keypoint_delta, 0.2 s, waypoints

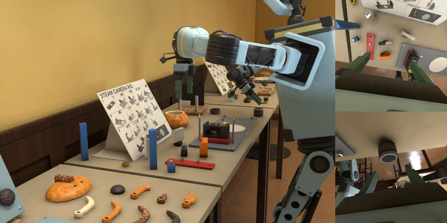R 509 437 2139, 68 71 -16, 23 0 97, 75. L 63 274 1530, 0 100 0, 40 0 92, 110. Base. Camera 1376, 0 22 97, 100 2 0

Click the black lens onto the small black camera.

R500511500500501500500500500 L500500500 B500500500
